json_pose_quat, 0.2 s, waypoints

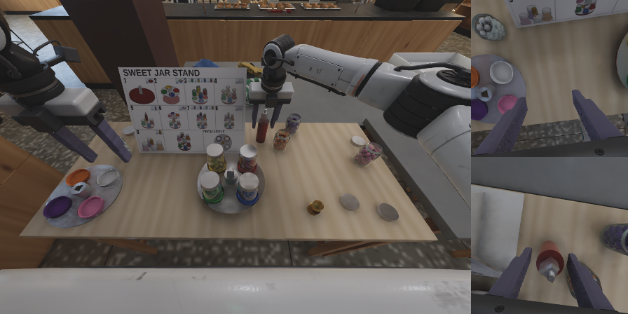R 614 -106 87, 12 0 -99, 0 -100 0, 60. L 380 315 189, 0 0 -100, 1 -100 0, 76. Base. Head 0 53. Camera 144 0 496, 60 0 -80, 0 -100 0
{"right": {"position": [0.614, -0.106, 0.087], "rotation": [0.000, 0.998, 0.002, 0.060], "gripper": 0.060}, "left": {"position": [0.380, 0.315, 0.189], "rotation": [0.000, -1.000, -0.003, -0.001], "gripper": 0.076}, "base": [0.000, 0.000, 0.000], "head": [0.001, 0.921]}

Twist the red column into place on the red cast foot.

{"right": {"position": [0.614, -0.107, 0.087], "gripper": 0.020}}
